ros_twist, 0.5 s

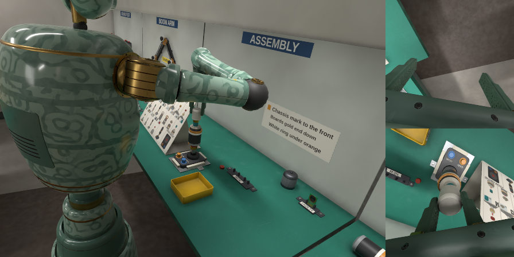R 398 -222 247, 0 0 -100, -18 98 0, 37. L 401 400 180, 0 1 -100, -42 91 1, 110. Base. Camera -435 -657 623, 79 43 -44, 50 -86 8

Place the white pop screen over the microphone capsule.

right_twist: {linear: {x: -0.001, y: 0.000, z: -0.025}, angular: {x: 0.00, y: 0.00, z: 0.00}}
right_gripper: {position: 0.035}
left_twist: {linear: {x: 0.000, y: 0.000, z: 0.000}, angular: {x: 0.00, y: 0.00, z: 0.00}}
left_gripper: {position: 0.110}
cmd_vel: {linear: {x: 0.000, y: 0.000}, angular: {z: 0.000}}
